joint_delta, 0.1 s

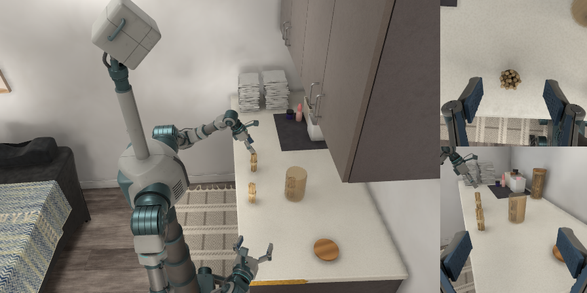R joints 0 27 28 125 -71 80 -50, 380 -248 312, 40 91 -7, 91 -40 8, 96. L joints 1 47 17 126 -131 98 16, 419 425 182, 48 1 -88, 1 -100 0, 72. Torso joints 537. Base. Camera 316 -912 1299, -4 77 -64, 100 -1 -7

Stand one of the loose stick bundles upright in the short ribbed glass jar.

R500500501500501500501500 L566561409441553529540495 B500500500
